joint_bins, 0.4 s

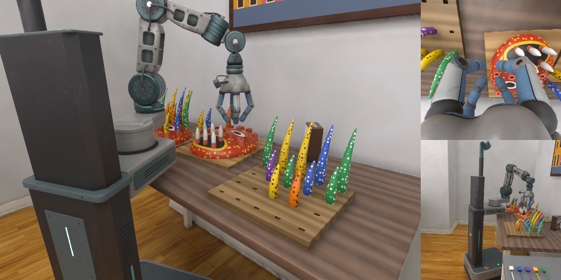R joints -12 85 3 118 -1 59 -95, 317 -265 982, 1 0 -100, 92 38 1, 34, tips 0 -27 157, 26 0 158, 0 26 157, -26 0 157. Torso joints 588. Base. Camera -567 -506 1203, 88 34 -32, 35 -94 -3

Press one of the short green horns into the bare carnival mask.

153 146 162 94 129 128 87 54 128 128 128 128 128 128 128 128 128 128 128 128 127 128 128 128
